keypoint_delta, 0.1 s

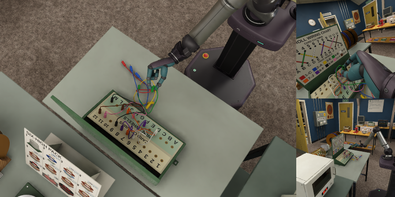R 16 1069 414, -22 48 -85, -97 -17 15, 1, tips 16 36 124, 16 60 125, 6 44 64, -10 42 57, -22 42 51. Base. Camera 2192, -1 95 32, 100 1 0

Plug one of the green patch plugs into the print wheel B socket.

R535551441496499502505501500t501507498i501493498m500500500r500500500l500500500 B500500500
